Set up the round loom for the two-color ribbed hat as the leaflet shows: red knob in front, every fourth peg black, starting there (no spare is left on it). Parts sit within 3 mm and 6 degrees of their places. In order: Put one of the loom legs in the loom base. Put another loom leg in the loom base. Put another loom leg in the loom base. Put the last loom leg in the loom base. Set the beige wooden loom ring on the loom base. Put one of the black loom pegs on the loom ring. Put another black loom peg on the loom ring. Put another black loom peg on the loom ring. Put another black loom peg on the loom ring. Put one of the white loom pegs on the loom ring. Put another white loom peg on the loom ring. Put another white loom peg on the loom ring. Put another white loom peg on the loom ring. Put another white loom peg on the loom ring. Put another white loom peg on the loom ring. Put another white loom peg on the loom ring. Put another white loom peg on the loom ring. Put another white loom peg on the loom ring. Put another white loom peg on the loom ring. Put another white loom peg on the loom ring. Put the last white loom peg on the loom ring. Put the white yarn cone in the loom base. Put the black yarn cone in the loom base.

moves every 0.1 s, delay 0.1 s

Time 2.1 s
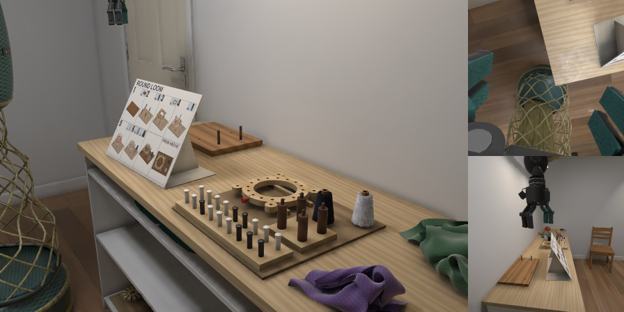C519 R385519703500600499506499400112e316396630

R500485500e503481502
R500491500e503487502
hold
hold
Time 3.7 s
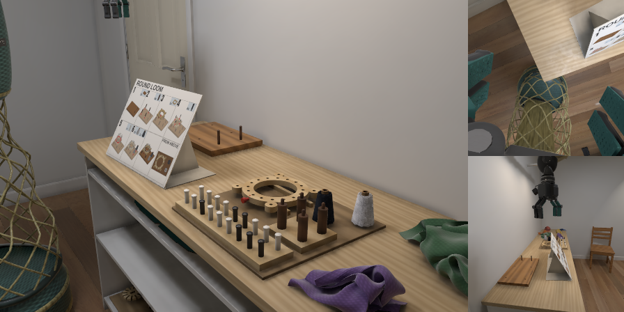C519 R391513679500600499490499401112e312388621

R499500499 B500500431
B500500427
B500500424
R500499500 B500500421
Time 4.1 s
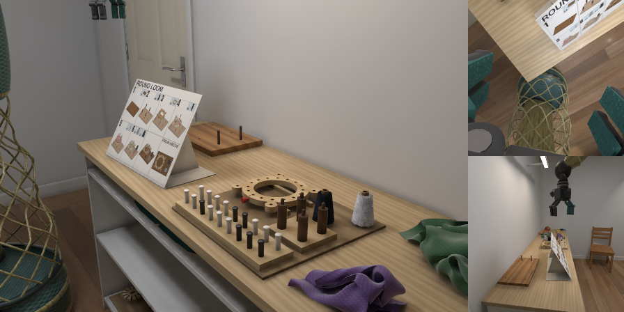C519 R391513647500600500469500405112e302388606

B500500419
B500500419
B500500420
B500500422
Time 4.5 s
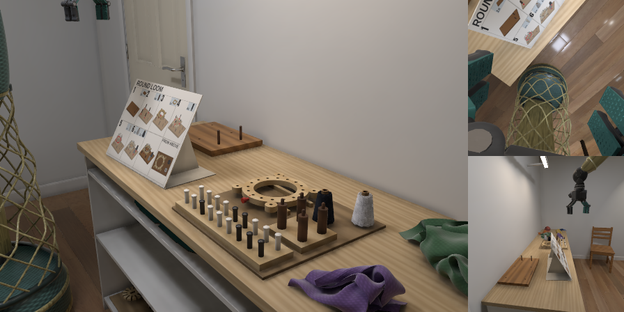C519 R383513610500600500447500415112e287388593

B500500426
B500500430
B500500435
B500500441
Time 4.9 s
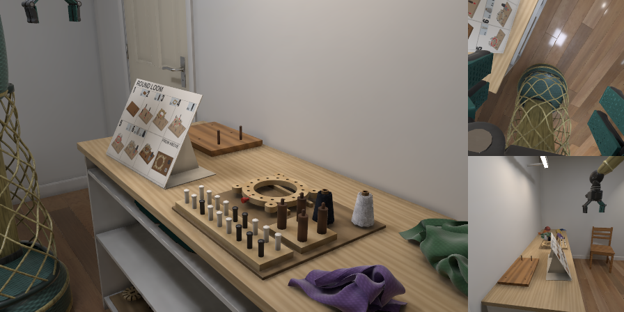C519 R368513580500600500429500429112e270388584

R500500501 B500500448
B500500456
R501500501 B500500465
B500500474
